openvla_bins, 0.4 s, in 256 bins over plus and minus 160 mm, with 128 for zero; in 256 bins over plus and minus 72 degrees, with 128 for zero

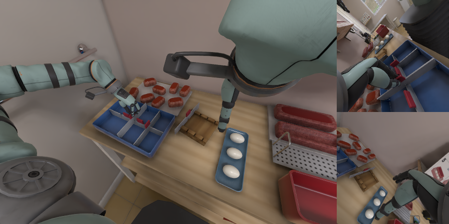R 115 -9 257, 6 67 74, 43 -68 59, 81, tips 13 -10 103, 18 89 104, 3 90 105. L -154 6 560, 4 68 73, -93 -23 27, 2, tips 13 -31 105, 18 -44 106, 3 -47 105. Base. Head 26 41. Camera 492, -6 -67 -74

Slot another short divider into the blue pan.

128 128 128 128 128 128 255 128 128 128 128 128 128 128 128 128 129 137 137 128 128 128 0 128 128 128 128 128 128 128 128 128 128 128 128 128 128
